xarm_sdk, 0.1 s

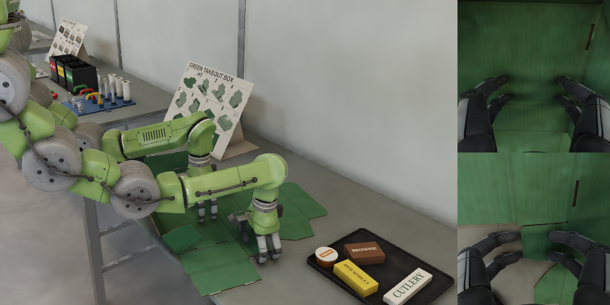R 597 -184 802, 0 15 -99, 0 99 15, 46, tips 18 -31 130, 18 31 131, -18 31 131, -18 -31 130. L 519 33 817, 1 -1 -100, 0 100 -1, 80, tips 18 48 147, 18 -49 147, -18 -49 147, -18 48 146. Base. Camera 151 -1023 1522, 36 83 -42, 92 -39 1
right.set_servo_cartesian([597.2, -184.0, 802.0, 171.2, 0.2, -179.9])
right.set_gripper_position(308)
right.move_thumb(18.5, -30.8, 130.3)
right.move_index(18.4, 30.9, 130.9)
right.move_middle(-18.4, 30.7, 130.8)
right.move_ring(-18.4, -30.9, 130.4)
left.set_servo_cartesian([519.1, 32.6, 817.1, -179.6, 0.4, -179.9])
left.set_gripper_position(542)
left.move_thumb(18.4, 48.0, 146.5)
left.move_index(18.4, -48.5, 146.5)
left.move_middle(-18.4, -48.7, 146.6)
left.move_ring(-18.4, 48.3, 146.0)
base.move(0.0, 0.0, 0.0)

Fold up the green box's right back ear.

right.set_servo_cartesian([598.9, -182.5, 798.9, 171.0, -0.1, -179.8])
right.set_gripper_position(306)
right.move_thumb(18.5, -31.0, 130.4)
right.move_index(18.4, 30.7, 131.1)
right.move_middle(-18.4, 31.2, 131.2)
right.move_ring(-18.4, -31.6, 130.7)
left.set_servo_cartesian([516.6, 34.5, 798.1, -180.1, -0.4, -180.1])
left.set_gripper_position(565)
left.move_thumb(18.4, 47.9, 146.6)
left.move_index(18.4, -51.5, 147.5)
left.move_middle(-18.4, -48.0, 146.7)
left.move_ring(-18.4, 40.9, 148.0)
base.move(-0.1, 0.0, 0.0)
